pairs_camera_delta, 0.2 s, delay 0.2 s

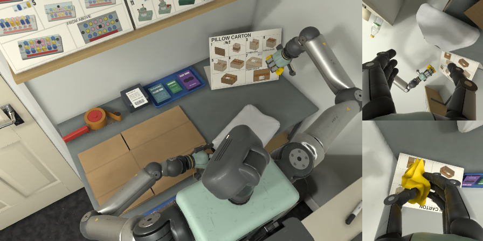R 455 -272 1380, -6 13 99, -89 45 -12, 11, tips 0 -12 143, 23 9 145, 0 16 146, -23 10 145. L 167 136 1225, 85 -21 48, -52 -35 77, 110, tips 0 65 145, 23 -63 147, 0 -63 147, -23 -63 147. Camera 1258, 1 -56 -83

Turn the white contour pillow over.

R: position x=+0 y=+0 z=+0 rotation rx=+0.1 ry=+0.1 rz=+0.1 grip=-10 thumb thumb_x=+0 thumb_y=+19 thumb_z=-10 index index_x=+0 index_y=-8 index_z=-3 middle middle_x=+0 middle_y=-13 middle_z=-5 ring ring_x=+0 ring_y=-9 ring_z=-4 | L: position x=+24 y=-8 z=-8 rotation rx=-11.6 ry=+9.6 rz=-25.2 grip=-1 thumb thumb_x=+0 thumb_y=+0 thumb_z=+0 index index_x=+0 index_y=+0 index_z=+0 middle middle_x=+0 middle_y=-1 middle_z=+0 ring ring_x=+0 ring_y=+0 ring_z=+0
